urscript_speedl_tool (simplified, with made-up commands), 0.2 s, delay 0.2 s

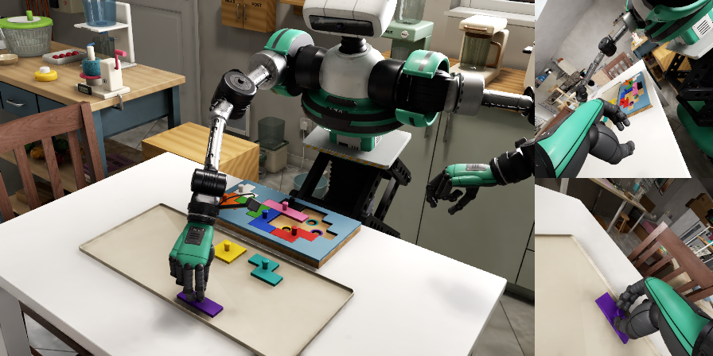R -118 699 846, -1 100 -6, -23 -6 -97, 16, tips 15 31 125, 24 61 126, 7 63 126, -10 40 66, -21 39 59. L 411 576 1011, -26 96 12, 89 29 -36, 26, tips 15 -26 124, 24 -67 125, 6 -67 126, -9 -40 66, -21 -39 59. Base. Camera 737, 1 46 89, 100 -3 0

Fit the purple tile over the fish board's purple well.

right: speedl(in_tool([-0.005, -0.001, 0.000, 0.00, 0.00, 0.00]), a=5)
right: rq_move(255)
right: set_thumb([0.000, 0.006, 0.000])
right: set_index([0.001, -0.021, 0.001])
right: set_middle([0.000, -0.018, 0.001])
right: set_ring([0.000, 0.000, 0.000])
right: set_little([0.000, 0.000, 0.000])
left: speedl(in_tool([0.000, 0.000, 0.000, 0.00, 0.00, 0.00]), a=5)
left: rq_move(187)
left: set_thumb([0.000, 0.000, 0.000])
left: set_index([0.000, 0.000, 0.000])
left: set_middle([0.000, 0.000, 0.000])
left: set_ring([0.000, 0.000, 0.000])
left: set_little([0.000, 0.000, 0.000])
set_base([0.000, 0.000, 0.00])
